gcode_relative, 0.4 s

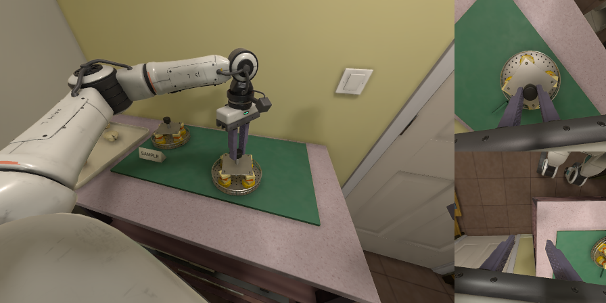R 422 -225 227, 14 5 -99, -11 99 3, 71. L 493 219 110, 0 0 -100, -96 29 0, 30. Base. Head 32 39. Camera 143 45 433, 66 41 -63, 52 -85 0

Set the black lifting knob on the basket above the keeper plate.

T1 G91 G1 X26.9 Y87.2 Z-41.1 A2.8 B-9.9 C6.8 S18.3
T2 G91 G1 X-0.2 Y0.8 Z-0.2 A0.0 B0.0 C-46.3 S20.4
